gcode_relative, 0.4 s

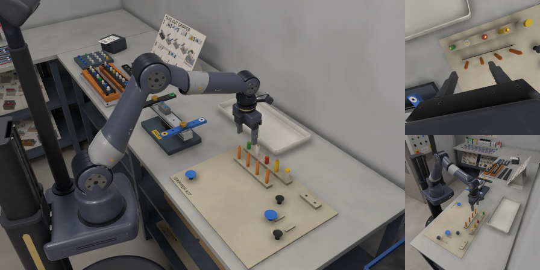R 616 66 143, 6 2 -100, 26 -97 -1, 75. Camera 144 -961 972, 23 77 -59, 95 -30 -3

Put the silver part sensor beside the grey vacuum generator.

G91 G1 X52.6 Y-75.9 Z-14.4 A-0.6 B1.9 C0.1 S75.0
